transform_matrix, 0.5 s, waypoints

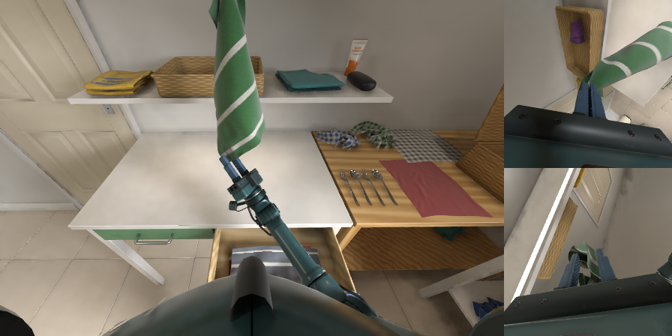R 522 72 1062, 53 57 63, -84 46 29, 30. L 548 28 1433, 70 33 -64, -71 20 -67, 2. Base. Head 0 43. Camera 112 0 1403, 73 0 -68, 0 -100 0
right matrix: 0.127 -0.840 0.528 0.522 0.678 0.462 0.572 0.072 -0.724 0.285 0.628 1.062; gripper: 0.030
left matrix: 0.093 -0.712 0.696 0.548 -0.922 0.201 0.330 0.028 -0.375 -0.673 -0.638 1.433; gripper: 0.002
base: 0.000 0.000 0.000
head: 0.000 0.750

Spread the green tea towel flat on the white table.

right matrix: 0.128 -0.841 0.526 0.522 0.678 0.462 0.572 0.072 -0.724 0.284 0.629 1.062; gripper: 0.000
left gripper: 0.000
head: 0.002 0.748
